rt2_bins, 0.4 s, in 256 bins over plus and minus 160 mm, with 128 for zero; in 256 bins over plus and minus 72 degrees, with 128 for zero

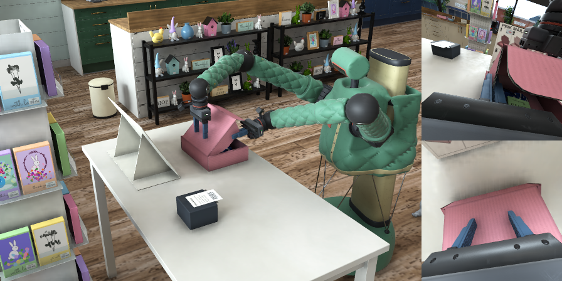R 885 120 127, 0 -1 -100, 24 -97 1, 70. L 760 210 133, 96 26 -14, 27 -96 2, 2. Base. Camera 1308 1930 954, -23 -88 -42, -97 26 -2

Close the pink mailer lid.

0 128 128 128 128 128 128 92 128 128 128 128 127 128 138 128 128 128
